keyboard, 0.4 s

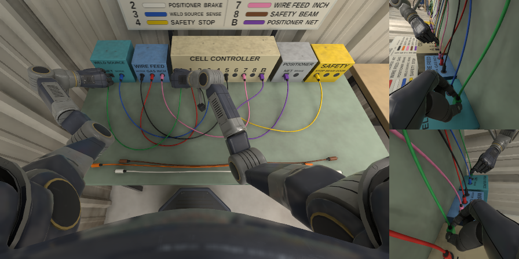R -59 566 529, 0 71 71, -100 0 0, 3, tips 17 34 124, 15 60 126, 7 45 62, -10 43 56, -22 42 51. L -395 564 528, 0 71 70, -100 0 0, 3, tips 16 -34 124, 15 -60 126, 7 -45 62, -10 -43 56, -22 -42 51. Base. Head 0 63. Camera 621, 0 89 45, 100 0 0

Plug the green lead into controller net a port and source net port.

R> r1 w3 q1 x3 thumb -2 -2 1 index 0 2 1 L> a1 w3 e1 x3 thumb -1 2 1 index 0 -3 1
